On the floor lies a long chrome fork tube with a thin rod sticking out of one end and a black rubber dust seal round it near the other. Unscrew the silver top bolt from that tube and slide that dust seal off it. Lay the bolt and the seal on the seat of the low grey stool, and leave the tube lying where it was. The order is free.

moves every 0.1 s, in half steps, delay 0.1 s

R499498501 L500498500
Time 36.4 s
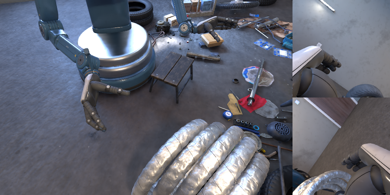C550 R461644353584515448445522419136t521485675i530648677m506649678r482650673l460647646e355634493 L622657513565507424428536441136t521515675i530352677m506351678r482350673l460353646e533593616

L501504489501508501500t500497501i500503501m500504500r500504500l500503501
L502512469503520503500t500493501i500507501m500507500r500507500l500505503
L505524445504536504500t500490501i500510501m500510500r500510500l500507504
L510534421507550507500t500489500i500510500m500511500r500510500
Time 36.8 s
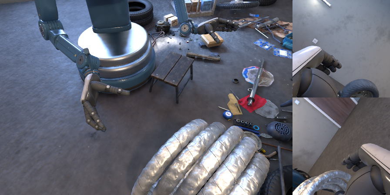C550 R460644353584515448445522419136t521485675i530648677m506649678r482650673l460647646e355634493 L622659509557509418422536449132t521510677i530358678m506356678r482356673l460356648e536592615

L511542410512558508500t500490500i500509500m500511500r500511500l500506503e620462457
L511546407516560509500t500490500i500510500m500511500r500511500l500506503e629458444
L509550408522558510500t500490500i500510500m500510500r500511500l500508503e623458433
L509554411528556510500t500489500i500511500m500510500r500510500l501509503
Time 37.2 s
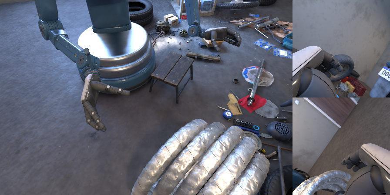C550 R461644353584516448445522419136t521485675i530648677m506649678r482650673l460647646e355634493 L622669489519517403407533488105t522497677i530371678m506371678r482370673l460365652e559586606

L513556416534554508500t500489500i500511500m500511500r500510500l501507503
L517562420541550504500t500489500i500511500m500511500r500510500l500507502
L524566428547544501500t500490500i500510500m500511500r500511500l500509501
L529570434552540499500t500490500i500510500m500510500r500511500l500510500
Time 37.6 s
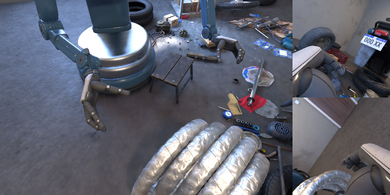C550 R461644353584516447445522419136t521485675i530648677m506649678r482650673l460647646e355634493 L622684471482539410409527530078t522483677i530385678m506384678r482383673l461376655e581579589

L540572440556532493500t500498500i500505500m500505500r500505500l500510499
L550572445559526488500t500498500i500504500m500503500r500503500l500503500e549482414
L561572454561518481500t500498500i500501500l500504500e531496427
L572568457561510475500t500496500l500503500e516512434
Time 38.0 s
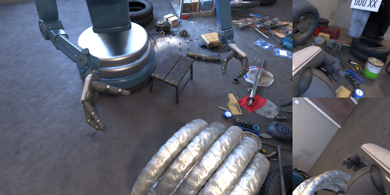C550 R461644353584516447445522419136t521485675i530648677m506649678r482650673l460647646e355634493 L630702460465569437420513558065t522478677i530392678m506392678r482391673l461385655e594575568

L580564463558500469500i500502500m500502500r500501500
L588556467556494463500t500493499i500505499m500503499
L587548471550490460500t500499500i500500499m500501500
L584538474542488460500t500501500i500498500m500499500e424614469
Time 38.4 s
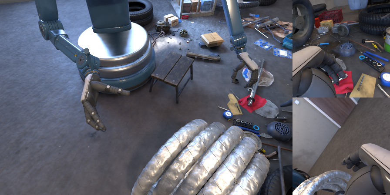C550 R461644353584516447445522419136t521485675i530648677m506649678r482650673l460647646e355634493 L648717454482594470422505562055t521472676i530396678m506394677r482392673l461389655e596579555

L579534483536486460500e415620456
L575524484529484461500
R500498500 L564522488525484465500
L550516490519486470500
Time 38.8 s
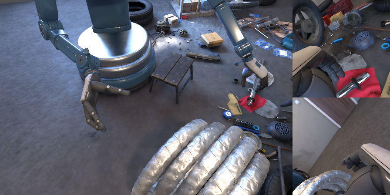C550 R461644353584516448445522419136t521485675i530648677m506649678r482650673l460647646e355634493 L667724452508600494418510556060t522474676i530393678m506393678r482392673l461389655e583599545

L532512493514490477500
L513506496
L501500499
hold
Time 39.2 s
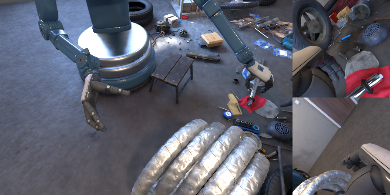C550 R461644353584516448445522419136t521485675i530648677m506649678r482650673l460647646e355634493 L674726451519598503416515553060t521474676i530393678m506393678r482392673l461389655e575608533

hold
hold
hold
L499494501
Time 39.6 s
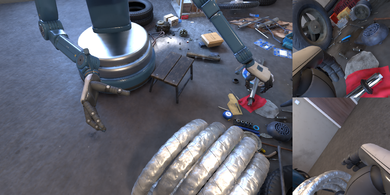C550 R460644353584515448445522419136t521485675i530648677m506649678r482650673l460647646e355634493 L674726451520598503416516553060t521474676i530393678m506393678r482392673l461389655e574609533

L499492501
hold
hold
hold
L500498500
